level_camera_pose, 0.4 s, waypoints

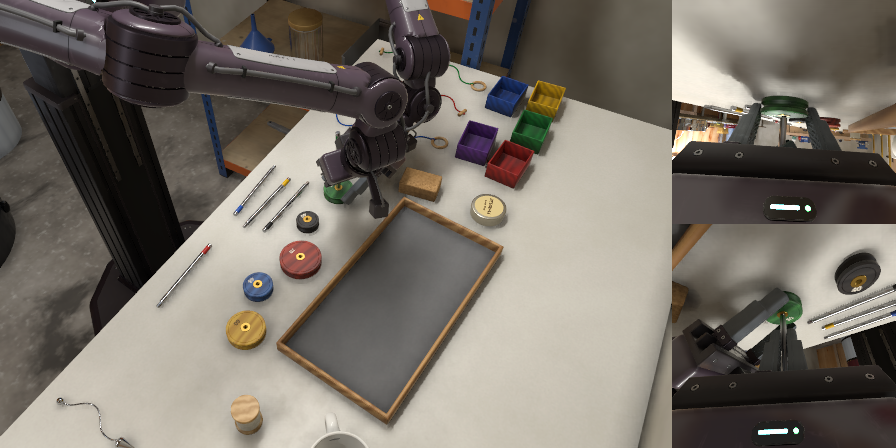R 5 712 711, -25 81 52, -90 0 -43, 7. L 2 752 718, -67 60 -44, 55 0 -83, 54. Camera 1571, 0 77 64, 100 0 0
R501678428475581552410500457007 L501688429433560456555500417054

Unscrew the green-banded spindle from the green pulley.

R501678428474582551411500454020 L500688429434560455556500417045
